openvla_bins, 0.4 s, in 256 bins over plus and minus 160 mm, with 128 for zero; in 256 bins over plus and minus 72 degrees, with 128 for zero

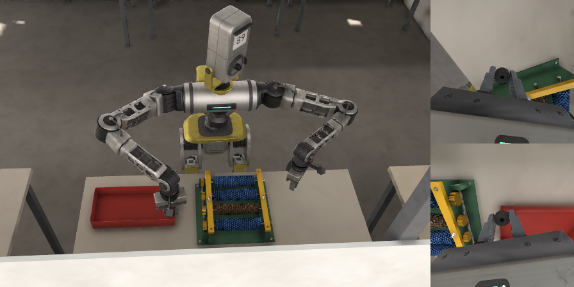R -166 262 1617, -3 66 75, -96 20 -21, 28. L 323 167 1740, -3 66 75, -54 62 -57, 29. Base. Camera 2346, 3 -66 -75

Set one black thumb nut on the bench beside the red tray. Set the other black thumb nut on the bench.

94 178 152 127 141 143 0 147 159 174 128 136 137 0 128 128 128
